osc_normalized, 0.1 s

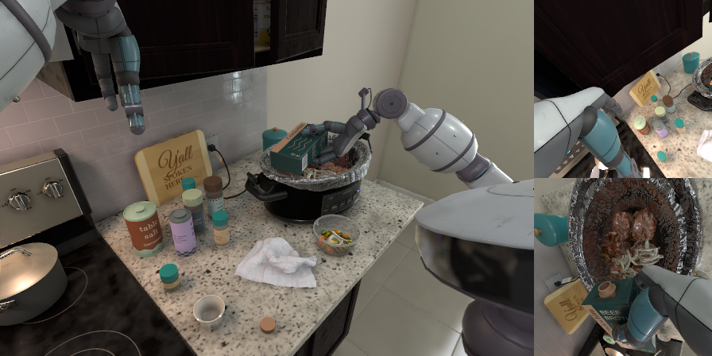R 771 -253 253, 46 88 -6, 5 -9 -99, 51, tips 20 23 153, 30 93 154, 6 94 155. L 657 224 467, 0 0 -100, -100 0 0, 119, tips 21 14 152, 30 -130 154, 6 -130 154. Camera 136 278 620, 73 -45 -51, -52 -85 0

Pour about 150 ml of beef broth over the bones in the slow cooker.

[0.004, 0.000, -0.008, 0.016, 0.009, 0.000, 0.40, 0.000, 0.000, 0.000, 0.000, 0.000, 0.000, 0.000, 0.000, 0.000, 0.000, 0.000, 0.000, 0.000, 0.000, 0.000, -1.00, 0.000, 0.000, 0.000, 0.000, 0.000, 0.000, 0.000, 0.000, 0.000]
